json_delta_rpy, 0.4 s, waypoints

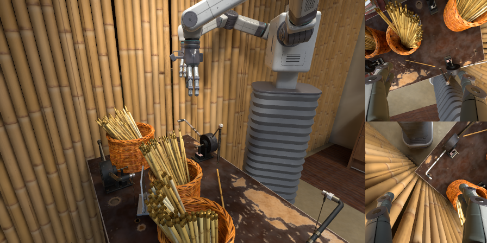R 555 108 460, 0 0 -100, 0 100 0, 126, tips 0 -75 146, 12 74 147, -12 74 147. L 428 555 463, 2 1 -100, 36 -93 -1, 126, tips 0 75 145, 12 -74 147, -12 -74 147. Camera 262 1326 625, 23 -90 -36, -97 -25 -1

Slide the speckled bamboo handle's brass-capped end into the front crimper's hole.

{"right": {"position": {"x": -0.2, "y": 0.4, "z": -0.1}}, "left": {"position": {"x": -63.1, "y": 67.3, "z": -85.3}, "rotation": {"roll": -0.5, "pitch": -1.3, "yaw": 36.0}}}
